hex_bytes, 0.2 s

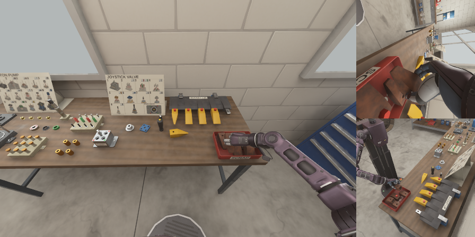R 283 544 360, 0 79 61, -100 1 -1, 38, tips 13 16 104, 21 66 105, 5 66 105, -9 36 47, -18 35 43. Base. Camera 650, 0 71 70, 100 0 0

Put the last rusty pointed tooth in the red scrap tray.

800800800800800800B75800800800800800800800800800800800800800800800800800800
